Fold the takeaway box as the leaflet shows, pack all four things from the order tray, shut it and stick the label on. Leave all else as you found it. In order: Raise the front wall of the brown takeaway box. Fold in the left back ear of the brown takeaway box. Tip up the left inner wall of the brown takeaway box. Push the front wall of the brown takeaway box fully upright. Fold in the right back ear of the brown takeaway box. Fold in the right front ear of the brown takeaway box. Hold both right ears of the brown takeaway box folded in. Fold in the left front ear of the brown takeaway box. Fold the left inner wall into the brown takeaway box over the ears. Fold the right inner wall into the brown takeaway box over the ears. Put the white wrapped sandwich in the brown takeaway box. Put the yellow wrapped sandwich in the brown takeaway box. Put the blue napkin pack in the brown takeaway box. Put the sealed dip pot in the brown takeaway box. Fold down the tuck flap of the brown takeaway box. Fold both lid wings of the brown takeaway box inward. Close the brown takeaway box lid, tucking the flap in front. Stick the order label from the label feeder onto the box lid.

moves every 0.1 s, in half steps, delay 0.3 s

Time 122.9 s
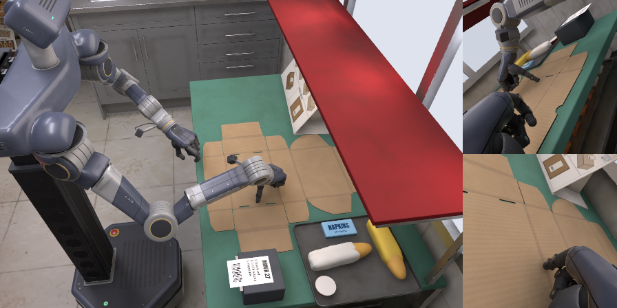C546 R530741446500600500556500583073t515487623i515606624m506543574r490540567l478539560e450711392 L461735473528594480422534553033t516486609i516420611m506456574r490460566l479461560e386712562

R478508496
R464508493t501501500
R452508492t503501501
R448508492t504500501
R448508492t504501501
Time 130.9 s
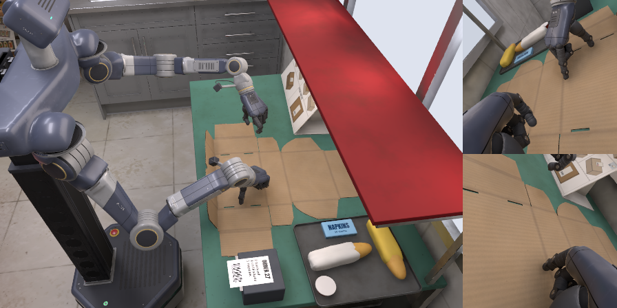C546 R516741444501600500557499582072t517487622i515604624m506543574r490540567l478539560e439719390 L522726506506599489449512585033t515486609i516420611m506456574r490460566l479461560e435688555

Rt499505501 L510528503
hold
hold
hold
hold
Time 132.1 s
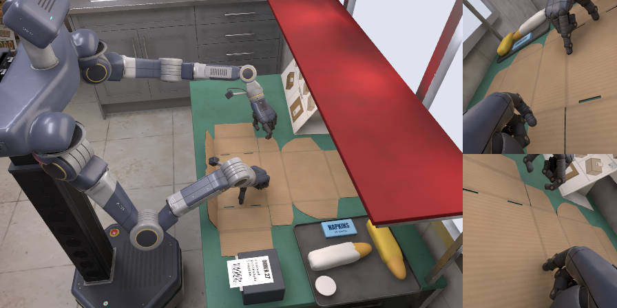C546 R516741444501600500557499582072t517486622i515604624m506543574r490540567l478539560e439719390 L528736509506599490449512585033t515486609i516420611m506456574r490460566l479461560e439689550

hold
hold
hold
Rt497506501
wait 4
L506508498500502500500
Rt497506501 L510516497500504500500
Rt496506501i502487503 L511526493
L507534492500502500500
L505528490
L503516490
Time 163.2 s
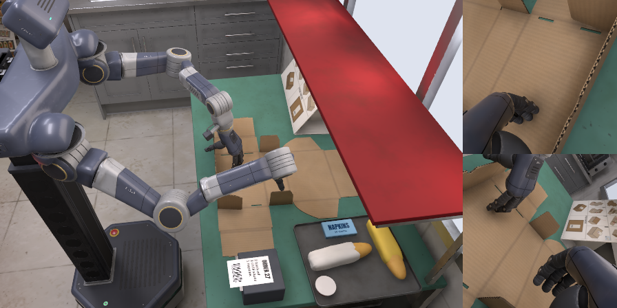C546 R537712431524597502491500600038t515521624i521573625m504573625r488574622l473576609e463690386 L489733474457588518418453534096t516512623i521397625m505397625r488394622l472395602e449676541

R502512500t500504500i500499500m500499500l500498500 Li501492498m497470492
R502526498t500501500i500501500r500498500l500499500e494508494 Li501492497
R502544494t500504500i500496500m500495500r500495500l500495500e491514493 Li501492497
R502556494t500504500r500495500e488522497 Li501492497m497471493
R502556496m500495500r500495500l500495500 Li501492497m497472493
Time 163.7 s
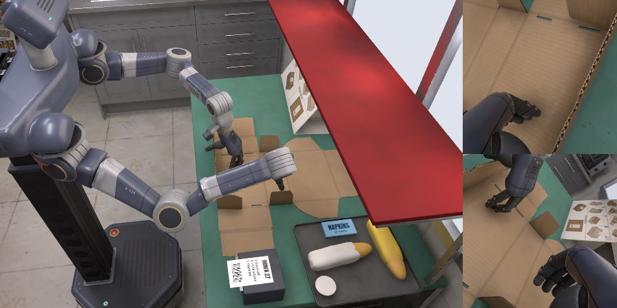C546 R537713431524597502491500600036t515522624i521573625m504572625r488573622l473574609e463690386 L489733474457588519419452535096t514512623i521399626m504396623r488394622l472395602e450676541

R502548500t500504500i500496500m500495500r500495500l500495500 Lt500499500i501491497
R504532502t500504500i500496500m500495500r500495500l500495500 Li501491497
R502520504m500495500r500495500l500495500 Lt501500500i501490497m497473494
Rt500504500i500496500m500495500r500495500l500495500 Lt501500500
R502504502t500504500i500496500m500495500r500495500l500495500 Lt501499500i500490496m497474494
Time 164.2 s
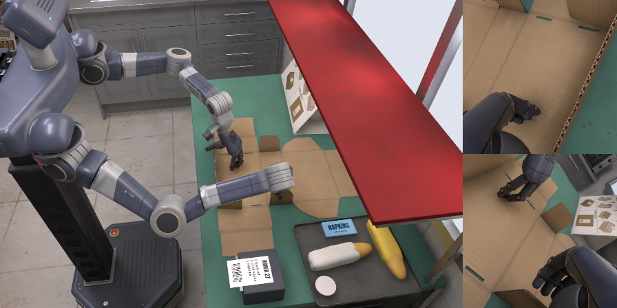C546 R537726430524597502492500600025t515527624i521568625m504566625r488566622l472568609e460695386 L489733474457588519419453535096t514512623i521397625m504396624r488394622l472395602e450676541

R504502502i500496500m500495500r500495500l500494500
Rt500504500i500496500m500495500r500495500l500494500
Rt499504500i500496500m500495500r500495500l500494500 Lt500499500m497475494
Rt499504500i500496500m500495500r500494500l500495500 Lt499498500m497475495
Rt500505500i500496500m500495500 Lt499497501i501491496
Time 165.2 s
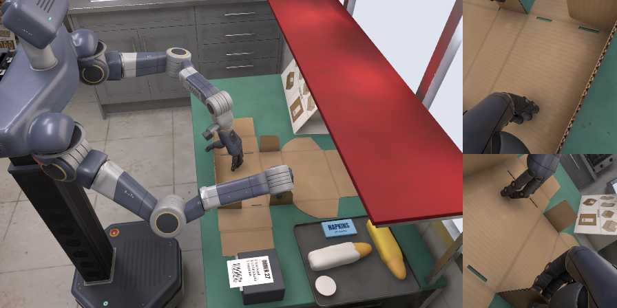C546 R537728430524597502492500600003t515537625i521556625m504552626r487552622l472553609e460696386 L489733474457588519419453535096t515509623i521393623m504396625r488394622l472395602e450676541

R478498498501500488500t503528489i499490494m501492496r501496498 Li500502501
R462496497501500482500t505533485i499486493m501490495r501494497 Li500504502
R448498496502500478500m501489494l501498499 Li500504502
R440506495502500476500i499487494r501495498 Li500506502
R438516497504500474500 Li499504501
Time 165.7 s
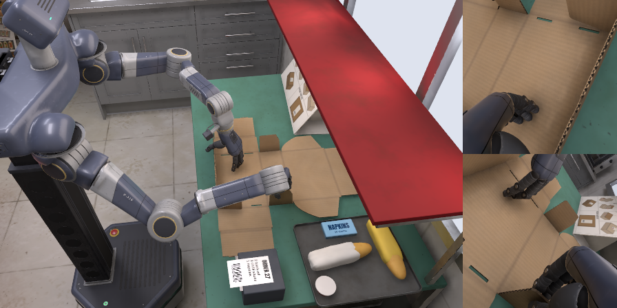C546 R535727430529596502491500600000t514539625i521552625m504552626r487551622l472550610e457700384 L489733474457588519419453535096t515509623i521394623m504397625r488394622l472395602e450676541

R438528499504500474500t506532484m501491495r501497498 Lt501499500m496472493
R444540500502500476500t508532484i500488494
R452550498502500478500 Li499504501m497471493
R462556499502500480500t511532484r500498499l500498499 Li499505501
R474556500503500484500t508532485 Li499506501m497471492
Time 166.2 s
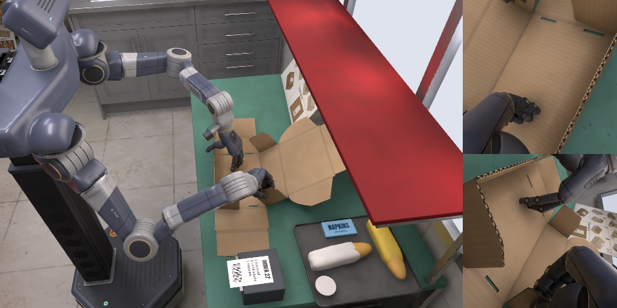C546 R523727429554584504492500600000t511539624i519551624m504551625r488550621l472550609e437718381 L489733474457588519419453536096t515508623i522396625m504398625r488394622l472395602e450676541

R488550501503500492500 Li500497499
R500540500500500500500 Li500495499
R506532498 Lt499500500m497473493
Li501497499
hold
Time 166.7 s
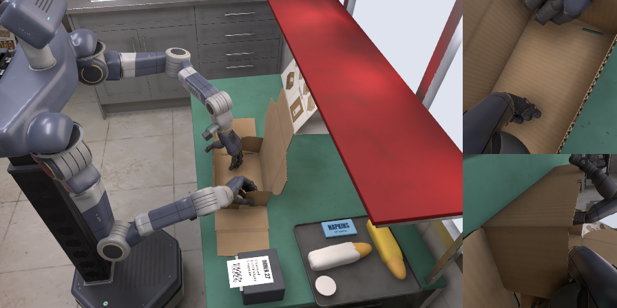C546 R513735428571571506491500600000t510539624i521551624m505551625r488551621l472550609e416729388 L488733474457588519419453535095t516508623i520401625m504396624r488394622l472395602e450676541

Lm497474494
Li500499500
hold
R512520499
Lm497475494
hold
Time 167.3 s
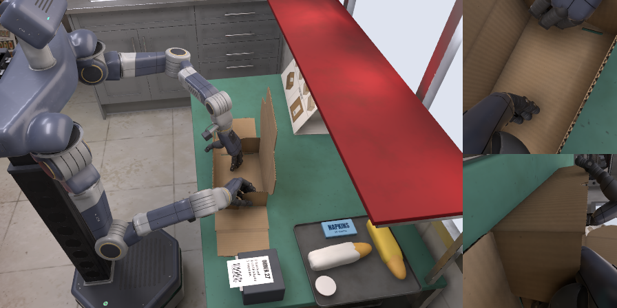C546 R512736428571570506491500600000t510539624i521552624m505551625r488551621l472550609e415730388 L488733474457588519419453535096t516509623i521395624m504396624r488394622l472395602e450676541

Ri499486493m500491496l501498500
Li500499499
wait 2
Lm497476495
hold
R510520501500500504500i493486493l501498499 Li499501501
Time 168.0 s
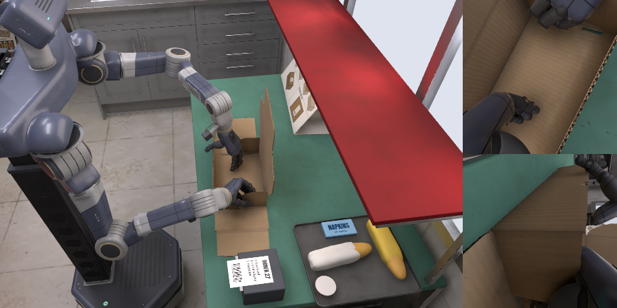C546 R513736428571571506491500600000t512539624i526551624m504551625r488551621l474550610e415730388 L488733474457588519419453535096t516509623i521395624m504396624r488394622l472395602e450676541

Li499504502
Li499503501
Ri493485492 Li499500500
Lt499499500i500498499
Li501497499
Ri500487494r501497499
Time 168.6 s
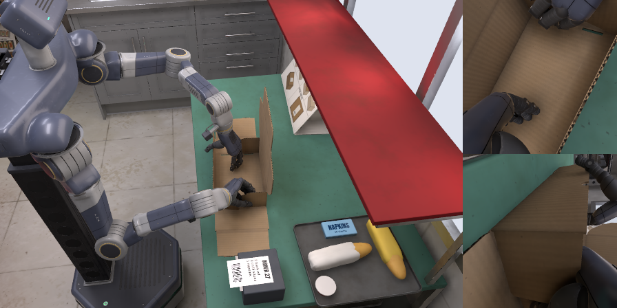C546 R513737428571571506492500600000t512539624i527550624m504550625r488551621l474550609e415730389 L489733474457588519419453535096t516509623i521397625m504396624r488394622l472395602e450676541

hold
Lm497476495
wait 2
Rt506530486m501490495l500498499
hold
R512518497 L499524508i501500500
R510520497 L497514508i500501500m497477495
R508524497500504502500 L496498506505500514500t500502500i500501500
R506526496 L496474504505500514500t500504500i500499500m497479495
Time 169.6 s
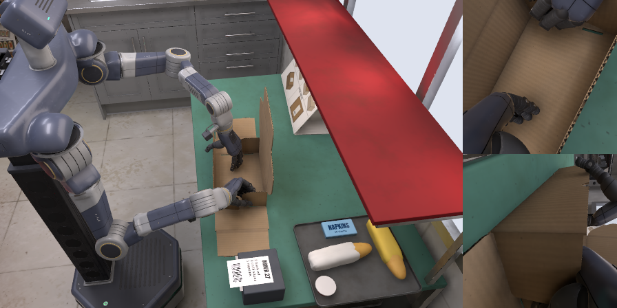C546 R512737429570571506491500600000t511539624i518552624m505551625r488551621l473550609e415730388 L489733474457588519419453535096t515508623i521395624m504396624r488394622l472395602e450676541

R502528496t508531485m499491495r500498499 L494452506503502508500t500489502i500512501m500509501r500508500l500506503
R502528494502502502500 L489436507498506498500t500489501i500516501m502527504r500512500l500509505e499464518
R500528494 L487440517493512483500t500486501r500511500
R502528496 L484458529486518469500t500496500m501513501r500511500l500506503
L483476537483522461500m500501500r500506500
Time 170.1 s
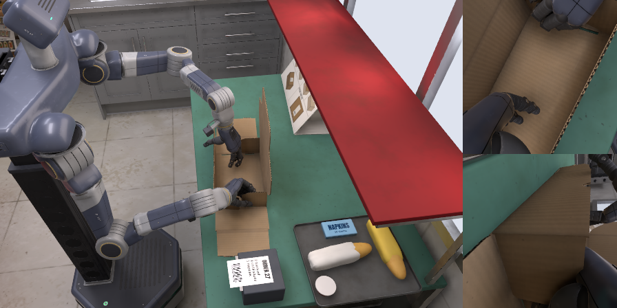C546 R512737429570571505493501600000t510539624i518552624m505551625r488551621l473550609e414730389 L487727475453585521422448535096t515509624i521398625m502379622r488395622l472397603e451673540

L483484541481524456500t500491500i500505500m500501500r500504500l500505502
L483486541482524454500t500497500i500501500m500503500l500503501
L483488541482524454500t500499500m500505500
L483488541481524456500i500498500m500505500l500501500e382548567
L485490541481524456500t500499500i500500501m500500499e369550554
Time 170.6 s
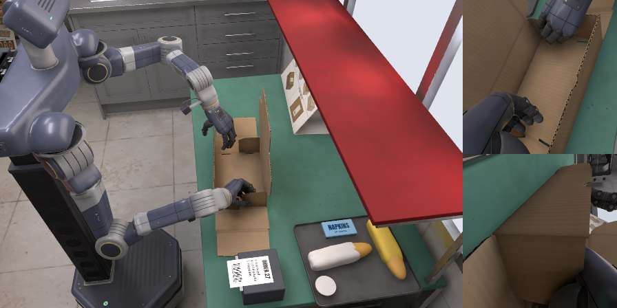C546 R512738428569572505493500600000t509540624i517552624m502551625r488551621l472550609e414730389 L484717483483597515418478553072t515496625i521413625m504404625r488410622l472407608e438673559

L487492533483520463500t500501500i500499500m500503500
L492494523488514473500
L497496514493508483500t500501500
hold
hold
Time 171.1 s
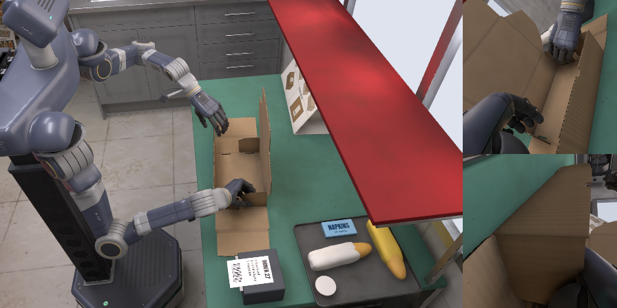C546 R512738428569572505493500600000t509540624i517552624m502551625r488551621l472550609e414730389 L481714494526597497432520570067t515493625i521413626m504409625r488411622l473413610e407686575

hold
hold
hold
hold
L500502496
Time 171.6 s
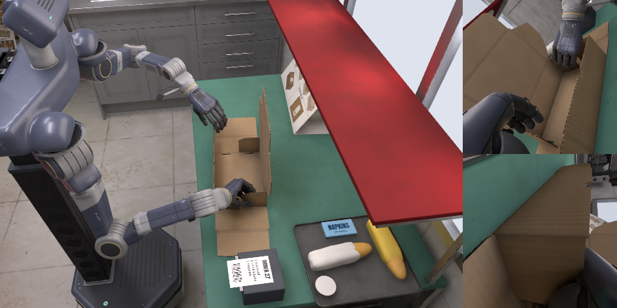C546 R512738428569572504493500600000t509540624i517552624m502551625r488551621l472550609e414730389 L481713496533594493436528572067t515494625i521412625m504412625r488411622l473413610e400689576

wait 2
L502502498
hold
L502504496
L504514496
L508526499500502500500
L510538499500508500500
L512544499500518500500
L508534499500532502500
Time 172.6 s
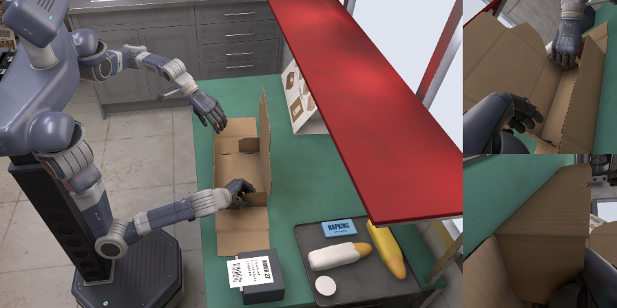C546 R512738428569572504493500600000t509540624i517552624m502551625r488551621l472550609e414730389 L481715495533594493436528572067t515494625i521412625m504412625r488411622l473413610e399691576

L508520499502544502500
L510508497500552500500
L514502497500558498500
L516500495500560498500
L523500492500558498500
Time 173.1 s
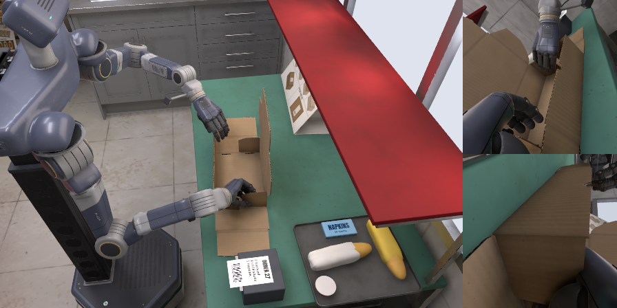C546 R512738428569572504493500600000t509540624i517552624m502551625r488551621l472550609e414730389 L483723496529595486454527584067t515494625i521412625m504412625r488411622l473413610e401688577

L529500486500552498500
L534500477500544496500e575488468
L543500461500520496500e563488469
L548500446500494498500e546494472
L542500431500476502500e534494479
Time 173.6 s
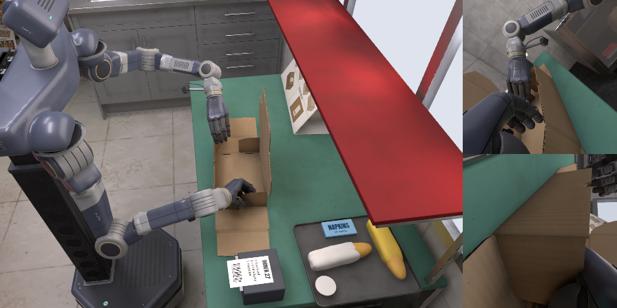C546 R512738428569572504493500600000t509540624i517552624m502551625r488551621l472550609e414730389 L487723494520594473503527596068t516495625i521412625m504412625r488411622l473413610e416690570

L528502422502468506500t499498500e529490482
L504500418499474512500e529488482
L482500420499482516500t498497499e525488484
L469500435497486516500e515490493
L467500455497486512500
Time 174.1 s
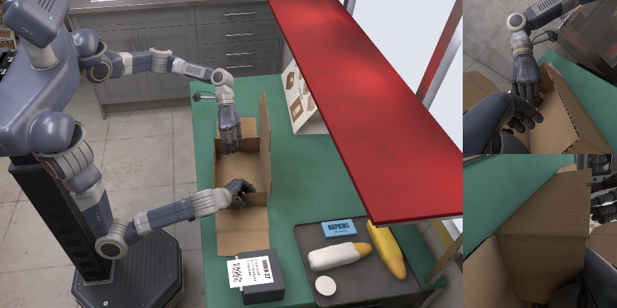C546 R512738428569572504493500600000t509540624i517552624m502551625r488551621l472550609e414730389 L497723477520595474495527596069t515496625i521412625m504412625r488411622l473413610e430686562

Lt501498500
L502498502500502498500
L522494524501510492500t502499501
L533488539501512490500t502500501
L532478549501508488500t502501501
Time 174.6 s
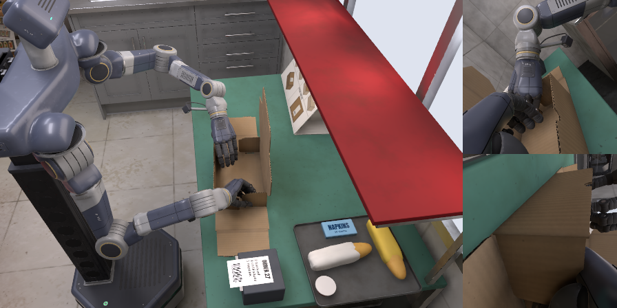C546 R512738428569572505493500600000t509540624i517552624m502551625r488551621l472550609e414730389 L491723465513596475482527594067t513493624i521412625m504412625r488411622l473413610e432684561

L526468552501500486500
R502526496 L517460560499488490500t501501500e467484534
R502522496 L509462565494476498500t500501500e455486541
R504516496500502498500 L508474575488462505500e439500541
R506510498500506500500 L508490581481452509500e427512538
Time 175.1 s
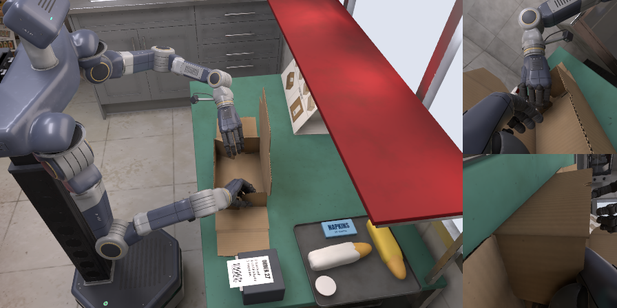C546 R512738428569572505493500600000t509540624i517552624m502551625r488551621l472550609e414730389 L498718476521594474490528595067t515494625i521412625m504412625r488411622l473413610e430685563

R508508503502514500500 L507496583481448511500
R509504511502520500500 L507498585481446511500
R507504519502526502500 L505498585481446511500e430504525
R506504525502528504500 L505498585479448508500e436496521
R506508523502526504500 L505496585479448508500
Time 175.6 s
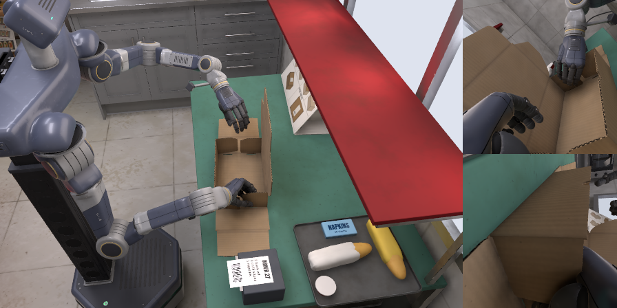C546 R513737429569572501498500600000t510540624i517552624m502551625r488551621l472550609e414730390 L501712497527592472456538582068t515495625i521412625m504412625r488411622l473413610e413684574

R504510520502522502500 L505500585481448511500
R503518512500516502500 L504506577479448510500
R502528506t508530486i503484493l500499500 L503516568475450508500e459488509
R498532502 L501530558471452508500e462508501
R498534500 L500544550469452506500
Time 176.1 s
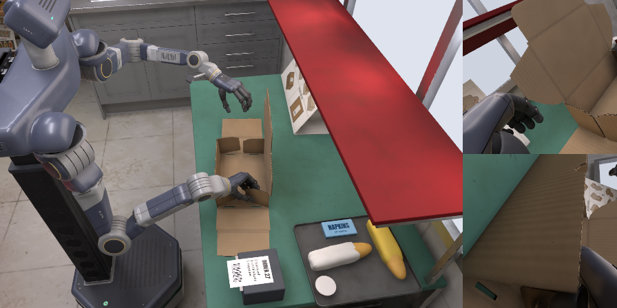C546 R515737433566573486521500598000t510540623i517554625m502551625r488551621l473549609e413731393 L503712520533589469421544542068t515495625i521412625m504412625r488411622l473413610e396683579

R498536502i495486493m502491496 L499550544467454505500
L499546540469456506500
L499538532476464504500
R500532500500498506500 L500526522484476503500
L501512510494488502500
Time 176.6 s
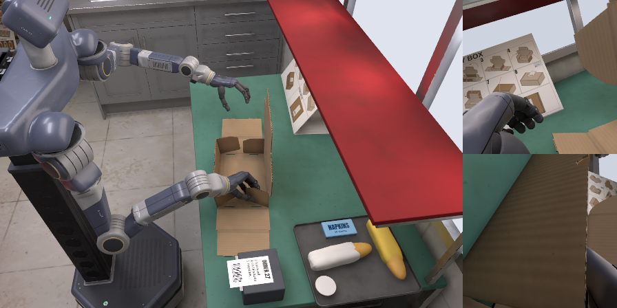C546 R515738434567572484525499597000t510539624i526553625m503551625r488550621l472549609e412731394 L504720536543582463410543490068t515495625i521412625m504412625r488411622l473413610e384690577

hold
hold
hold
hold
hold
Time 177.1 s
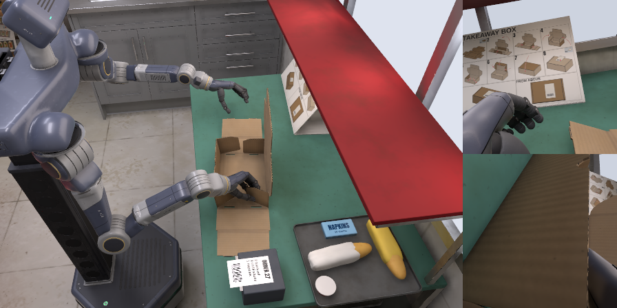C546 R515738434566573484525499597000t509540623i522555625m503551625r488550621l472549609e413731394 L504726542549578461414538467068t515495625i521412625m504412625r488411622l473413610e380704569

L502500496
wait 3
L508510499498498500500
L514522497498498498500
L522534496494496496500
L527544494490494495500
L523540484484494495500
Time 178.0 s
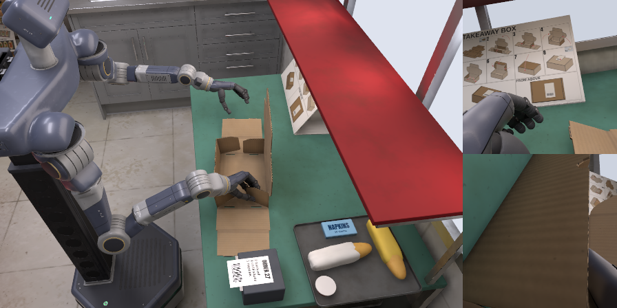C546 R515738434566573484525499597000t509540623i522555625m503551625r488550621l472549609e413731394 L505727541549578461414538467068t515495625i521412625m504412625r488411622l473413610e380705569

L514528473478496496500
L503510462480498498500
L497494456488500501500
L498486450500504506500
L500488446513510511500
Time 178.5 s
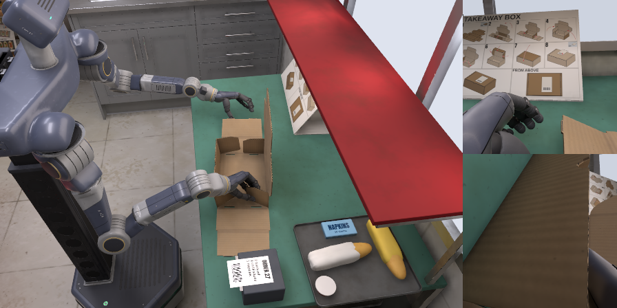C546 R515738434566573484525499597000t509540623i522555625m503551625r488550621l472549609e413731394 L509736537554570453417536458068t515495625i521412625m504412625r488411622l473413610e383711563

L504498446521516518500
L508510448524524524500e557462539
L512516451526530526500e574436554
L512518455524534528500t500500499e580424550
L511514461520534524500
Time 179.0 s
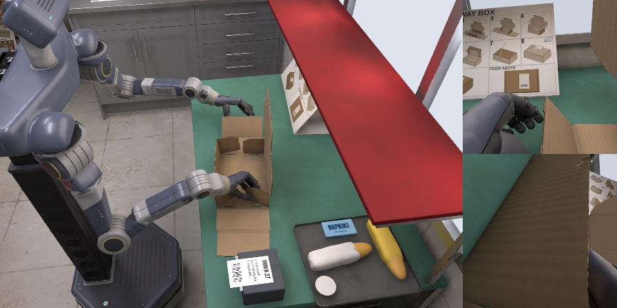C546 R515738434566573484525499597000t509540623i522555625m503551625r488550621l472549609e413731394 L508734524542578453410530469068t515495625i521412625m504412625r488411622l473413610e387715559

L509510469517530515500
L504502476510520501500
L500498478501514486500t500500501
L497494484496510474500
L497492486493510463500
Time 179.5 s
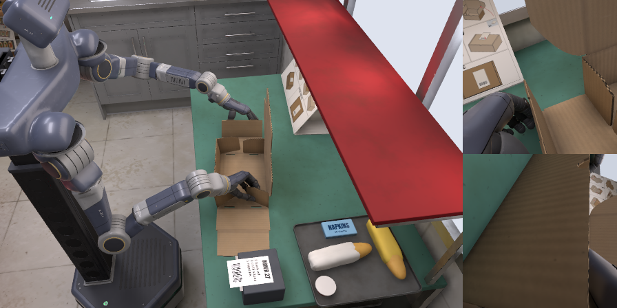C546 R515738434566573484525499597000t509540623i522555625m503551625r488550621l472549609e413731394 L510738516514592462401515500068t515495624i519412625m504412625r488411622l473413610e406698569

L497490484491508459500e454526494
R498532498 L497490482487504461500i503501501e460518497
L498488478481494464500i504501501e460538477
L500486470476482470500i504501501e454570442
L501480464481480480500t503498500i501502500m500501500e454602396
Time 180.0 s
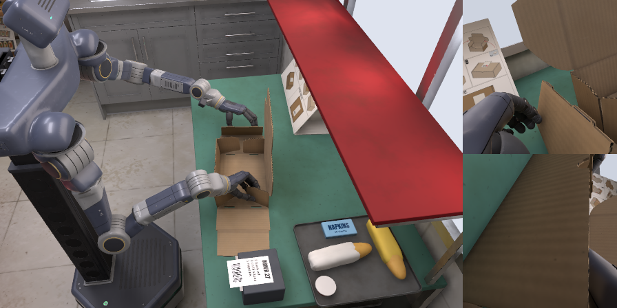C546 R515738434566573484525499597000t508540623i522555625m503551626r488550621l472549609e413731394 L510735513536583457410542506068t514495625i519411625m504412625r488411622l473413610e398703568

L501478464489480491500t506491501i499504500m500502500e462606367
L504482470492476495500t507485500i499508499m500504499e473588361
R498530502 L504480472496476496500t505486500i499509500e485564366
L505472466508476495500t502496500i500504500m500501500l500496499e494548369
L503468460518478495500t501506500i500499500m500498500r500501500l500497499
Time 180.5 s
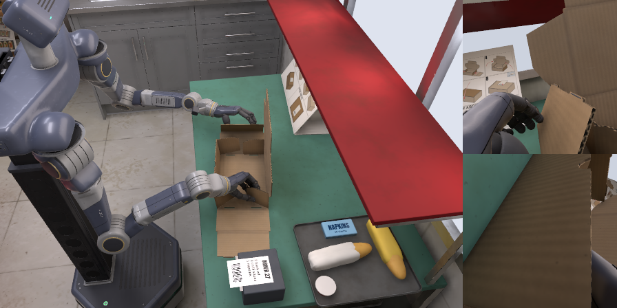C546 R515738434566573484525499597000t508540623i522555625m503551626r488550621l472549609e412731394 L511730507557567453420558486063t512491625i521412626m504413625r488411622l473413610e387722550

L501466460521486490500t501515500i500491500m500494501r500498500l500495498
L501466462519496483500t501515500
L500474470510504481500t502513500
L499482482499506484500t504509500l500500501
L501492492497504492500
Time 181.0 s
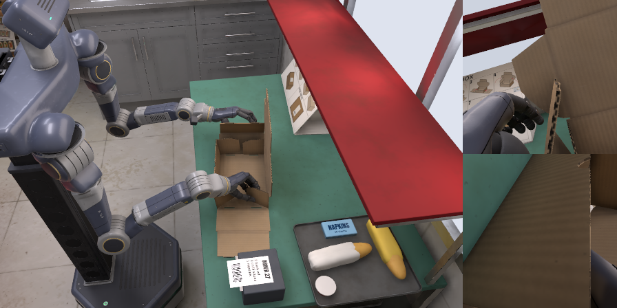C546 R515738434566573484525499597000t508540623i522555625m503551626r488550621l472549609e413731394 L512721497569566471428568483068t512494624i521411626m504411626r488410622l473408608e386733522

L500496496t507503500l499500500
Lt508501500l500499500
Lt509500500
Lt509499500
Lt509498500
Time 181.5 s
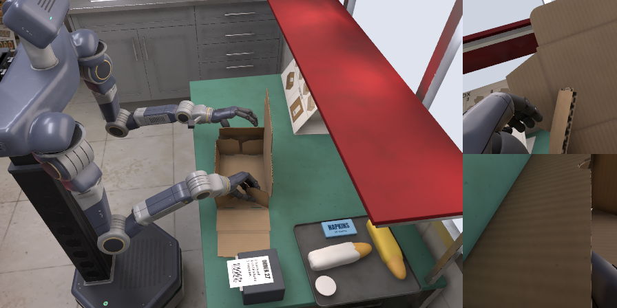C546 R515738434567573484525499597000t508540623i522555625m503551626r488550621l472549609e412731394 L512719495573561468433573485077t511501624i521409626m504410626r488409622l473409609e386733523

Lt509497500
Lt508496500
L500496496498502498500t504496501r500501500l500501501
L500494494500510494500t501490501i500504500m500502499
L503494492505520492500t501483500i500508500m500504499r500505500l500505501
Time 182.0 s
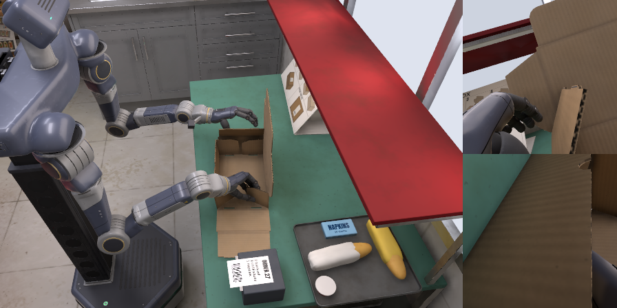C546 R515738434567573484525499597000t508540623i522555625m503551626r488550621l472549609e412731394 L512719495573561469433573486076t514500624i521409626m504410626r488409622l473407608e386733523

L503496490507530489500t503473499i500513500m500507499
L501498488507534489500t504468496i500516499m500510499
L501502490509534489500t504505501i500497500m500501501l500500499
L501500488513536487500t504516501l500500499
L501500486515540487500t506524501l500500499e580364603
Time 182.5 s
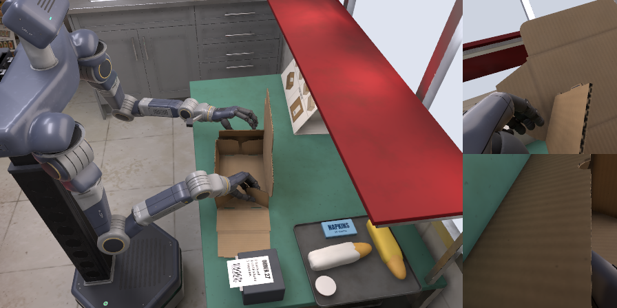C546 R515738434567573484525499597000t508540623i522555625m503551626r488550621l472549609e412731394 L512718492570557457438578503043t512478623i521423625m504417624r488414622l473415610e392723548

L499502484519544487500t506516499l499495498e587362569
L497502484523548486500t504503500i500503500m500503500r500503500l498494498
L497502486525550484500t502487500i500505500m500503499r500504500l498497498
L499504486525550484500t501472498i500511499m500506499l499499498
L499506486525548484500t502466495i500514498m500506498r500504500l499501498
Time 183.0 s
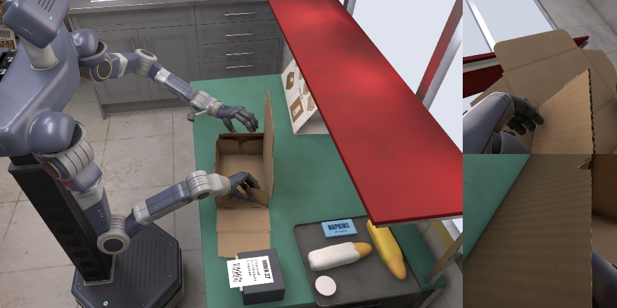C546 R515738434567573484525499597000t508540623i522555625m503551626r488550621l472549609e412731394 L511718489559557443454582534067t515497624i520414626m504415626r488414622l474418611e408694571

L497504486527548486500t502478497i500508499m500503499
L497504482531542488500i500507500m500506500r500508500l499506499
L500506478535532491500t502495500i501502501m500504501r500509500l500508500
L502510476541520495500t501500501i501500501m500502501
L504512474544510499500i501499500
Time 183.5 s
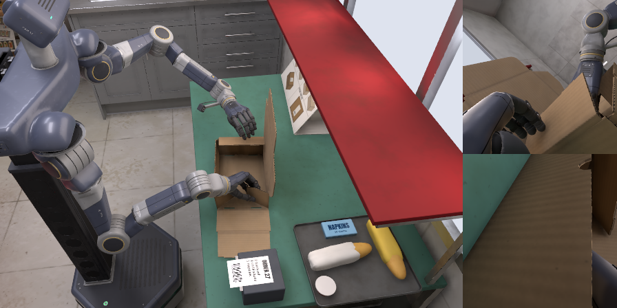C546 R516738434567573484525499597000t508540623i522555625m503551626r488550621l472549609e412731394 L510719488540566436488573568037t514476623i520426624m504422624r488420622l473418609e429669569

L504516476546502502500
L506518480546500502500
L505520486544500501500
L507522491542500499500
L506528494538500497500t501494499i500504500m500503500r500502500l500503500e519466459
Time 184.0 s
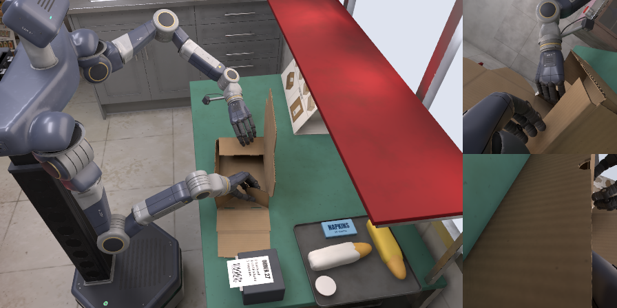C546 R516738434567573484525499597000t508540623i522555625m503551626r488550621l472549609e412731394 L510722485534586462499541591039t514479624i521426625m504425625r488428622l473426609e438650561

L504532498535500495500e514480469
L504534504527498488500r500502500e510490481
L502538506520498481500t500496500i500504500m500502500r500503500l500502500
L499540508516500479500t500496500m500502500
L499538510512500479500
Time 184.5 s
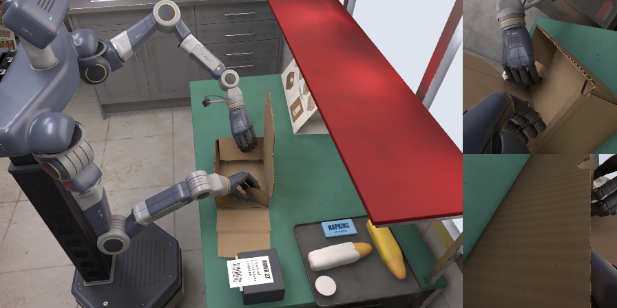C546 R515738434566573484525499597000t508540623i522555625m503551626r488550621l472549609e412731394 L511728486537593494500506600033t515476624i521427625m504427625r488430622l473429609e444636549

L499530510507500483500l500501500
L501522510505498490500
L501516508496498496500t500498499
L501510508486500499500t500497499i500506499m500502500
L503506510480500500500t500497499i500507499
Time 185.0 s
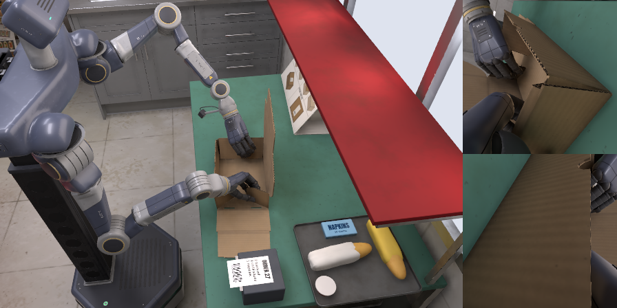C546 R515738434567573484525499597000t508540623i522555625m503551626r488550621l472549609e412731394 L512735487552585503500496600029t515472624i520426625m504429625r488433622l472430609e444639550

Lt501497499r500501499
Lt501494499i500510499m500505499r500503499l500502500
R500500500500500500500 L500500500500500500500t501494499
L500500500t501493498i500511498m500506498r500502499l500502500
R502504500 Lt501489497m500505499r500502500l500502500
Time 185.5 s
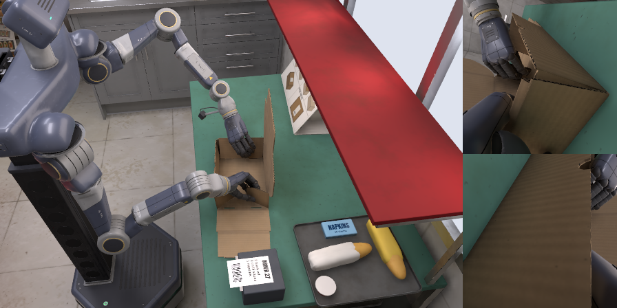C546 R515738434567573484525499597000t508540623i522555625m503551626r488550621l472549609e412731394 L512736487553585494500507600026t515469622i520426625m504428625r488432622l472431609e441647557

Lt501487496i500510498
L498500500t501487496m500504499
Lt501486496i500511498m500505499r500502499l500501500
Lt502485496m501506499r500503499
R498508500 L498500500496500500500t502484495i500512497l500501500
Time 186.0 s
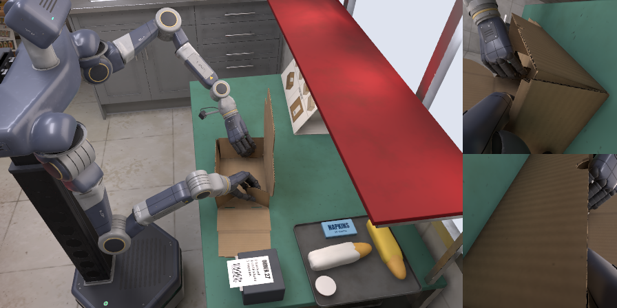C546 R516738434567573484525499597000t510540624i522555625m503552626r488551621l472549609e412731394 L512736488553585495500506600022t515468623i520430625m504432625r488434622l472434609e441647557

R496522500500498504500 L498500504488500499500t502483495i500512497m500506498r500502500l500502500
R494530500500498506500 L497500508480500498500t502481494i500513497m500507498
R496530500 L497500508480498498500t503480493i500513496r500503499
R496530500 L500498504486498499500t503480492i499515496m500509497r501505498l500501500
L502498502492500499500t504479492m500510497l501502500
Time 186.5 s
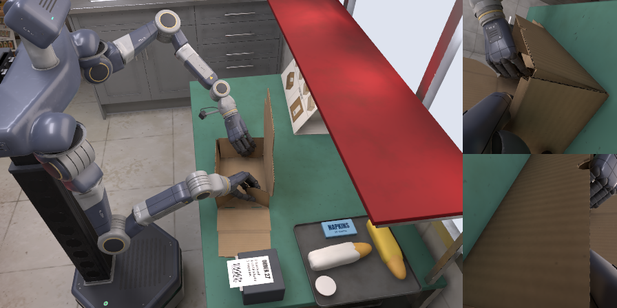C546 R516738434567573484524499597000t509541623i522555625m503552626r488551621l472549609e412731394 L512736488553584490500512599019t515467623i521432626m504433625r487435622l472436609e439650559

R498530500500498506500 Lt504477491i499515496
Ll500503499
Lt505475490
hold
Lt505476490r500504499l500502500
